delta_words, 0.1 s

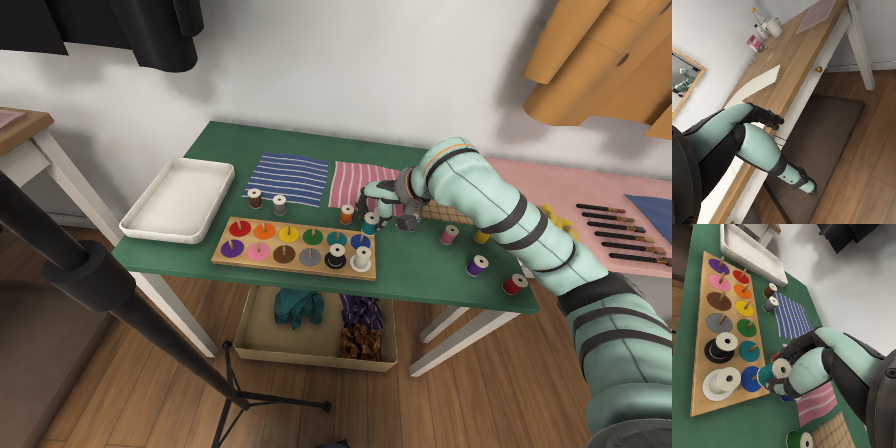R 110 383 348, 1 100 -1, -66 1 75, 23, tips 12 20 105, 18 55 106, 4 55 105. L -590 319 -1, 0 100 0, 90 0 -44, 81, tips 13 10 103, 18 -89 104, 3 -89 105. Base. Head -20 32. Camera 485, 8 75 65, 99 -11 0

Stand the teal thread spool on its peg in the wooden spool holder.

R left 31 away 6 tipaway 0 close 15t501512498i499492498m500496499 L right 0 tipaway 0 B500500500 E500501
